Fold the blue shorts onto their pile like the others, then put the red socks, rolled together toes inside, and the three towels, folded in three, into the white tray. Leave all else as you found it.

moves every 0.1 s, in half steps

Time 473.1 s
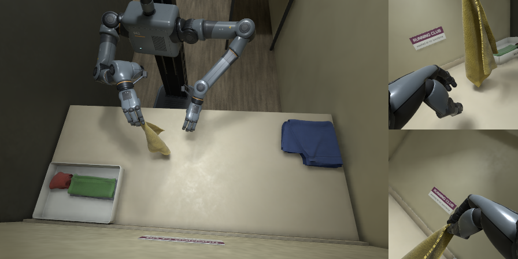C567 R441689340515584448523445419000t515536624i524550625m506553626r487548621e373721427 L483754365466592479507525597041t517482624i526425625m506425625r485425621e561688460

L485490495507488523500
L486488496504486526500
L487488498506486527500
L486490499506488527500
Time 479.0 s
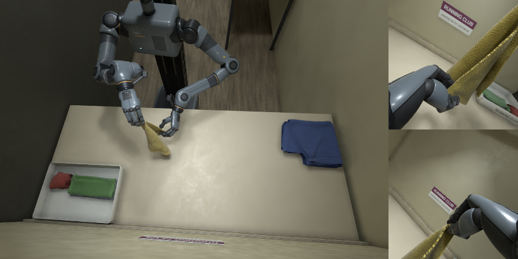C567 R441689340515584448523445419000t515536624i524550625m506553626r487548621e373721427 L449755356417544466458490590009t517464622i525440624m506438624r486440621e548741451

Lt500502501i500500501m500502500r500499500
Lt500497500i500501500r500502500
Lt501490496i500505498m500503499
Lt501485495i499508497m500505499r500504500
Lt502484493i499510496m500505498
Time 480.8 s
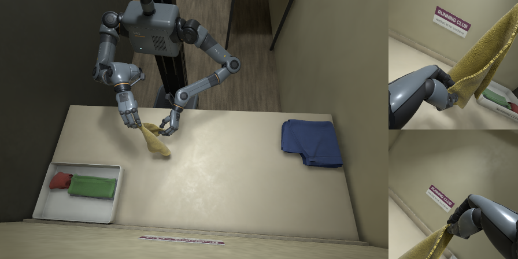C567 R438690338514584447520446419000t515536624i524550625m506553626r487548621e372721427 L449752355419548467460496592000t516458621i524442624m506444623r487447621e549738449

R463508480501510501500 L495464494490512480500
R461508481501510501500 L498464491488512478500
R460510482501510499500 L499466490488512478500
R460510485501510499500 L499468490490512480500
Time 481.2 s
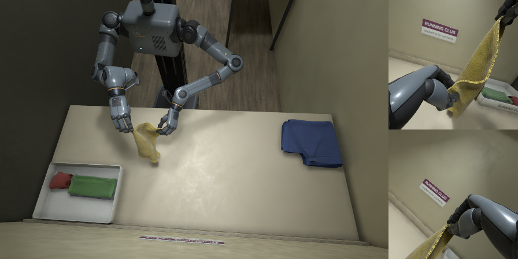C567 R428692333509585448514447416000t515536624i524550625m506553626r487548621e370722427 L449744353425559470470511595000t517458621i524442624m506444623r487447621e550729444

R460510485501510501500 L499468490491512481500e507452478
R458510486501510501500 L499466487490512480500e505452479
R458510489503510500500 L501468483490512480500e501458480
R459512494501510499500 L502470482490510480500e500462482
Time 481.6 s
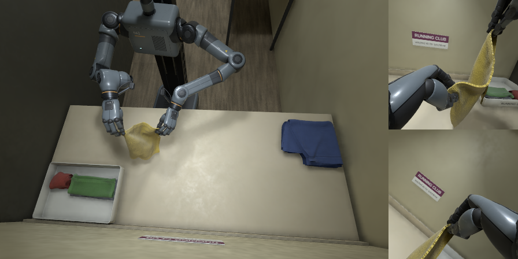C567 R420694331506585448508448415000t515536624i524550625m506553626r487548621e367723428 L449738350431566471480521596000t517458621i524442624m506444623r487447621e551719439

R461514495500510500500 L501474483491510481500
R459514496501510501500 L501474480490512482500
R459516496503510500500 L501474477488512481500
R460518498503508500500 L501476475490510480500
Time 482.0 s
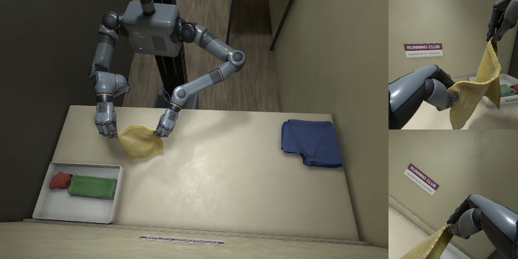C567 R411698330502586449502449414000t515536624i524550625m506553626r487548621e363725430 L449732346439573471492530595000t517458621i524442624m506444623r487447621e551713435

R460518501501508501500 L500478476491510481500
R459520502501510501500 L500478473491510481500
R463520504501510499500 L499482472490510480500
R464522505501510499500 L497484470488512481500
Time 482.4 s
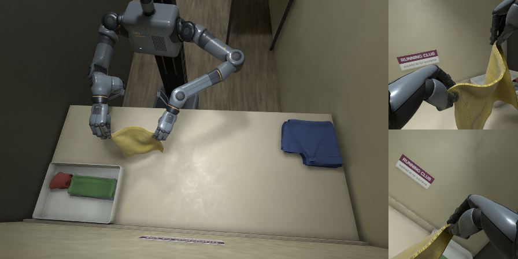C567 R402702330498587450496450414000t515536624i524550625m506553626r487548621e360728433 L449728340448580470504538593000t517458621i524442624m506444623r487447621e548708431

R466524507501508501500 L497484470490512482500
R466524510501508501500 L496486469491510481500
R466524510503510500500e479514516 L495486467491510481500
R465526512503510500500 L495486464490510482500
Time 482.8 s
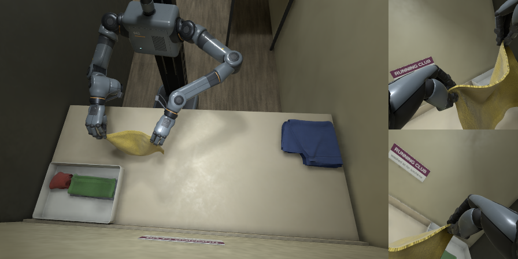C567 R394708332495587451490451413000t515536624i524550625m506553626r487548621e356732436 L449725333457584468518543589000t517458621i524442624m506444623r487447621e545705427

R468528513503508500500 L493486463490510482500
R470530514503508500500 L493488463490510480500
R470528514500510500500 L492488461490510480500
R471526515500510500500 L488488460491510481500e472480474
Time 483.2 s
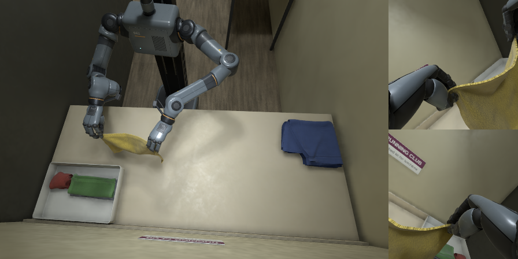C567 R386715336491588453483452414000t515536624i524550625m506553626r487548621e353736440 L447722323468587464533546583000t517458621i524442624m506444623r487447621e539702421

R474528518503508500500 L487488458490510482500e470480473
R476526519503508500500 L488490460490510482500
R484520515503508500500 L490494468492508485500
R488516511 L493494477493506490500
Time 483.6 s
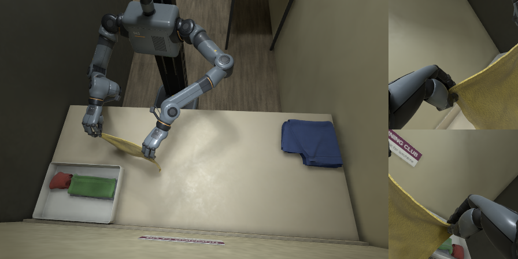C567 R382720339489588455479453414000t514536624i524550625m506553626r487548621e351740444 L444721315476588460544547577000t517458621i524442624m506444623r487447621e533698416

R495506507500502500500
L500498497
hold
R500500500
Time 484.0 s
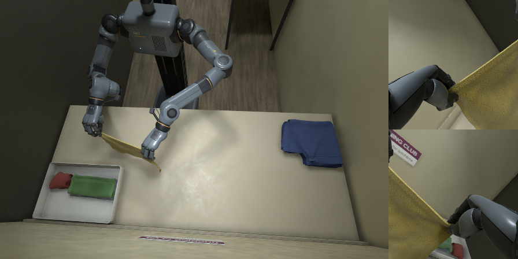C567 R382720340488588454478453414000t514536624i524550625m506553626r487548621e350741445 L444721314476588459545547576000t517458621i524442624m506444623r487447621e531698415

hold
hold
hold
hold
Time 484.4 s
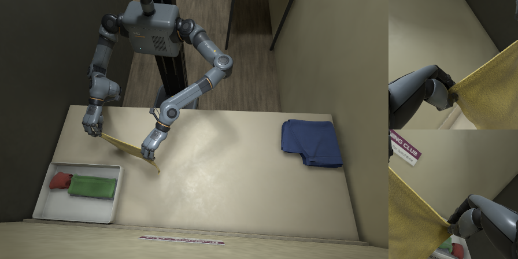C567 R381720340488588455478453414000t514536624i524550625m506553626r487548621e350741445 L444721314476588459545547576000t517458621i524442624m506444623r487447621e531698415

hold
hold
hold
hold
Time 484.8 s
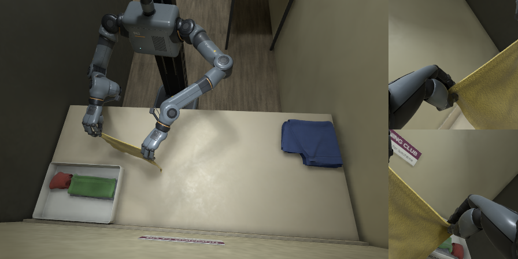C567 R381720340488588455478453414000t514536624i524550625m506553626r487548621e350741445 L444721314476588459545547576000t517458621i524442624m506444623r487447621e531698415

hold
hold
hold
hold
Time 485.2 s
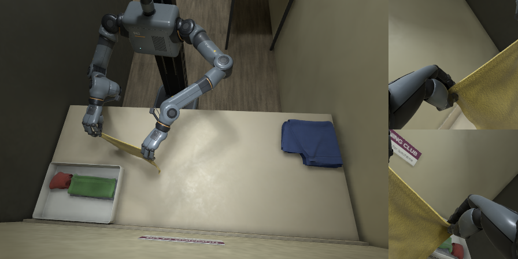C567 R381720340488588455478453414000t514536624i524550625m506553626r487548621e350741445 L444721314476588459545547576000t517458621i524442624m506444623r487447621e531698415

hold
hold
hold
hold
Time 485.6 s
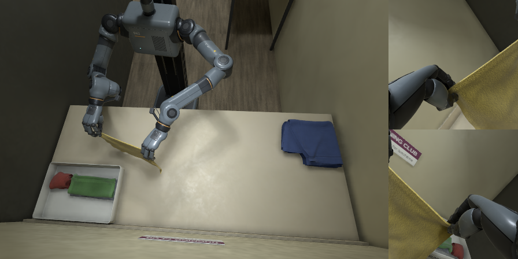C567 R381720340488588455478453414000t514536624i524550625m506553626r487548621e350741445 L444721314476588459545547576000t517458621i524442624m506444623r487447621e531698415

hold
hold
hold
hold
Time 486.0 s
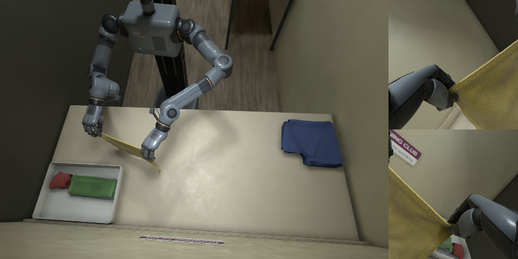C567 R381720340488588455478453414000t514536624i524550625m506553626r487548621e350741445 L444721314476588459545547576000t517458621i524442624m506444623r487447621e531698415

hold
hold
hold
hold
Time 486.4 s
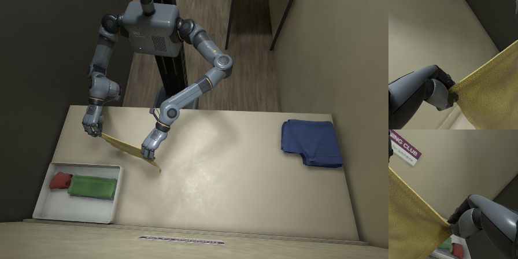C567 R381720340488588455478453414000t514536624i524550625m506553626r487548621e350741445 L444721314476588459545547576000t517458621i524442624m506444623r487447621e531698415

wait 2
R500502500
R500510500 L499508501
R501520501 L499520501
R500532503 L501534501
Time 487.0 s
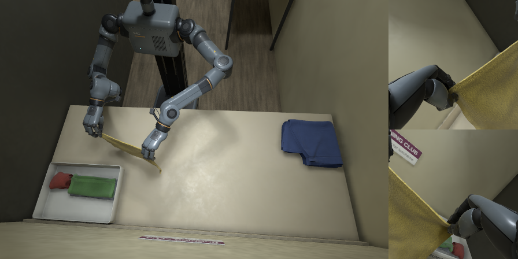C567 R382723340488588455478453414000t514536624i524550625m506553626r487548621e350742446 L444723314476588459545547576000t517458621i524442624m506444623r487447621e531699415

R500542503 L501542501
R501548504 L501546504
R503548506e493518522 L503544506
R505546512 L504544513
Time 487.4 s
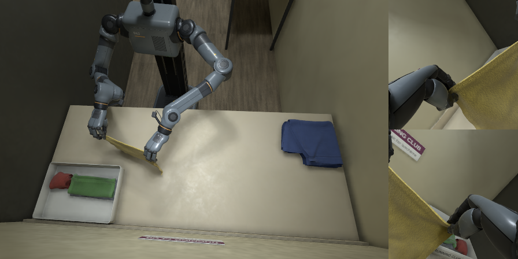C567 R382731340488588455478453414000t514536624i524550625m506553626r487548621e350746450 L444731315476588459545547576000t517458621i524442624m506444623r487447621e532705416

R506544519 L506544519
R509538522 L507540523
R511534525 L510536526503500500500
R511534530501500499500 L513534529
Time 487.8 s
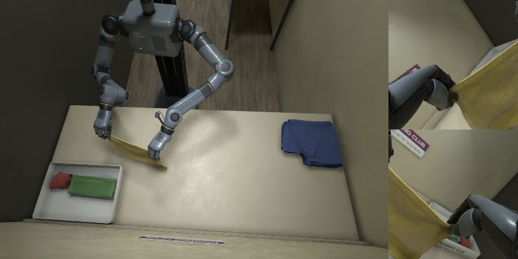C567 R384741345488588454478453414000t514536624i524550625m506553626r487548621e349751456 L446741320476588460544547576000t517458621i524442624m506444623r487447621e535710419

R511532533 L514532533501500499500
R512530535503500500500 L512530535
R515530535503500500500 L512530535501500499500
R514530533503500500500 L514532533504500499500e520502519
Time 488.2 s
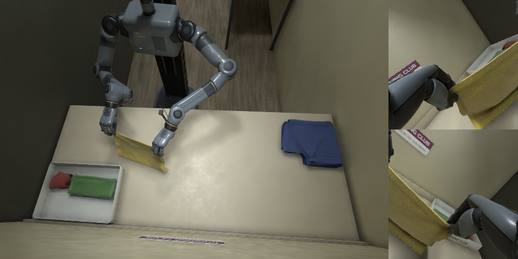C567 R387748352489589456478454414000t514536624i524550625m506553626r487548621e349756462 L449748327477589460545546577000t517458621i524442624m506444623r487447621e540714423

R511532533504500499500 L514532533
R511532533e496512525 L511530533503502497500
R513530532504500499500t506534485e496510525 L511530533
R514530533e499512525 L514532533504500499500
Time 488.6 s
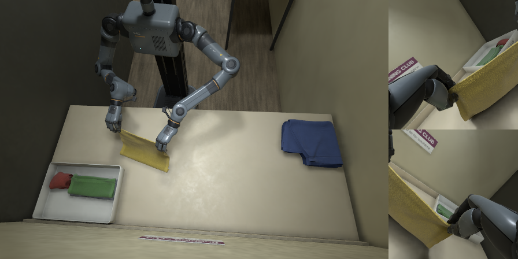C567 R389755359489590457478456413000t514536624i524550625m506553626r487548621e349759467 L452754333478590462546544577000t517458621i524442624m506444623r487447621e544715427

R514532533503500500500e500514527 L514532533
R514532533504500499500e500514527 L514532533501500499500
R513532532e501512526 L511530533503500497500
R513532532504500499500e500512527 L511532533504500499500
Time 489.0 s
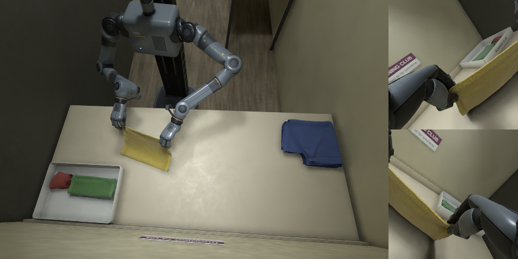C567 R393762367490591460478459412000t514536624i524550625m506553626r487548621e349762473 L455762341479591464546541579000t517458621i524442624m506444623r487447621e547717432

R511530533e501510526 L513532532504500499500
R513532532504500499500 L513532532503500497500
R513532532504500499500 L513532532503500497500
R513532532504500499500 L513532532504500499500
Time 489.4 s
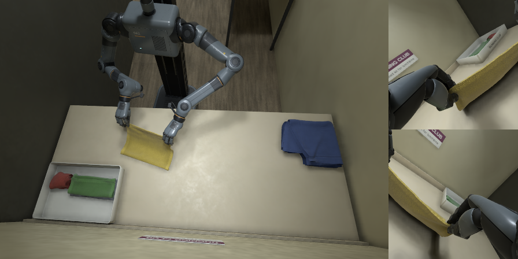C567 R396769374491592462477461411000t514536624i524550625m506553626r487548621e350764479 L458770348481592467546539580000t517458621i524442624m506444623r487447621e550719437

R513532532504500499500 L513532532504500499500
R511532530 L513532532503500497500
R513532532503500500500 L511532533503500497500
R513532532506500500500 L511530533504500499500
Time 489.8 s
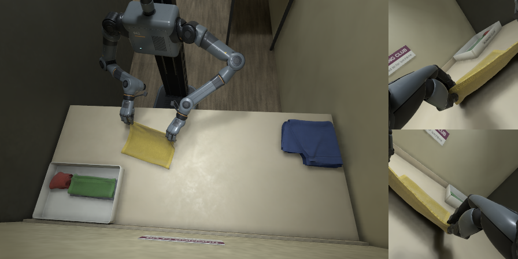C567 R398777381491593464477463410000t514536624i524550625m506553626r487548621e350766486 L461777355482593469547536581000t517458621i524442624m506444623r487447621e552721441

R513530532e497504521 L513530532504500499500
R512530535504500499500e499502523 L514530533504502499500
R512528535506500497500e500504524 L512528535503502497500
R514528536507500499500e503504524 L514528536504500496500t503479490
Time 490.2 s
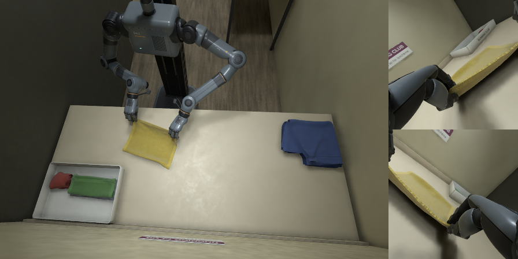C567 R401782387492594467477466409000t514536624i524550625m506553626r487548621e350767491 L463782361483594471548533581000t517458621i524442624m506444623r487447621e555722446

R514528536506500500500e504504523 L514528536506500497500
R514528536506500497500e503504524 L514526536506500497500
R514524533506500497500 L514526536506500497500
R511520527504500499500 L513520529
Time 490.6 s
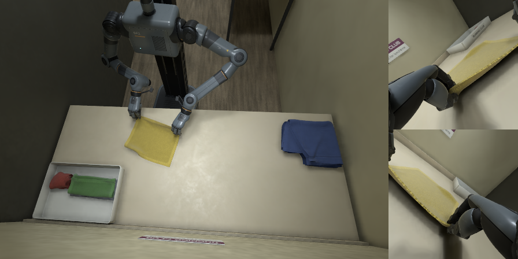C567 R405789396493596472477471407000t514536624i524550625m506553626r487548621e351768496 L467789370485596475548529583000t517458621i524442624m506444623r487447621e557722450

R507514520 L507514520503500497500
R504508510503500500500 L504506510
R501502504 L500502503
R500500500
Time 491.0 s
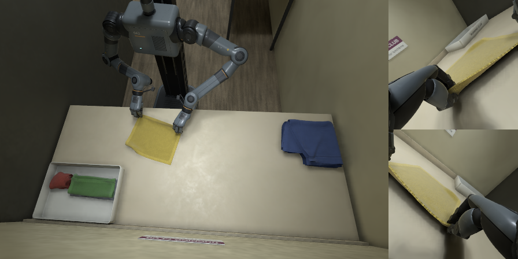C567 R406791399493596473477472407000t514536624i524550625m506553626r487548621e352768498 L468791373486596476549527583000t517458621i524442624m506444623r487447621e557722452

L500500500
hold
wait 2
R499498499
R497492494 L497492494
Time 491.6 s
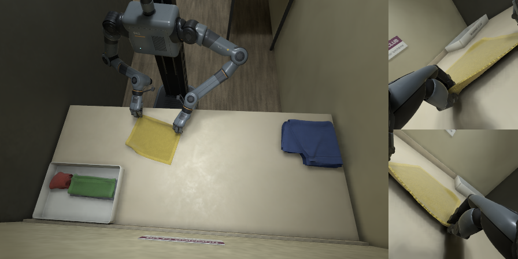C567 R406791399493596473477473407000t514536624i524550625m506553626r487548621e352768498 L468791373486596476549527583000t517458621i524442624m506444623r487447621e557722452

R494482487497500500500 L495482486499500501500
R491474478496500501500 L491474478497500503500
R489468473496500501500 L490468474497500503500
R489464470 L489464470496500501500e494486478
